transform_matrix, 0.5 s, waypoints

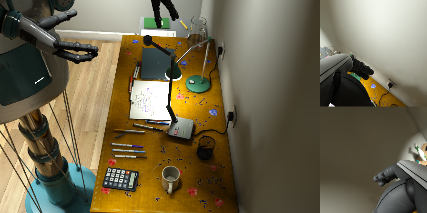R 442 87 1649, 14 97 -17, 92 -19 -34, 96, tips 15 -12 123, 21 106 124, 4 106 125. L 366 453 1492, 64 -1 -77, 26 -94 23, 96, tips 15 12 123, 21 -106 124, 4 -106 125. Camera 1013 -221 2091, -47 48 -74, 69 73 4
right matrix: 0.362 0.921 0.142 0.442 0.110 -0.194 0.975 0.087 0.926 -0.337 -0.171 1.649; gripper: 0.096; thumb: 0.015 -0.012 0.123; index: 0.021 0.106 0.124; middle: 0.004 0.106 0.125
left matrix: 0.724 0.259 0.639 0.366 0.346 -0.938 -0.011 0.453 0.597 0.229 -0.769 1.492; gripper: 0.096; thumb: 0.015 0.012 0.123; index: 0.021 -0.106 0.124; middle: 0.004 -0.106 0.125

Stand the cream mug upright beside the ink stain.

right matrix: 0.361 0.921 0.143 0.442 0.109 -0.194 0.975 0.087 0.926 -0.337 -0.171 1.650
left matrix: 0.730 -0.269 0.628 0.456 0.064 -0.889 -0.454 0.427 0.680 0.371 -0.632 1.422
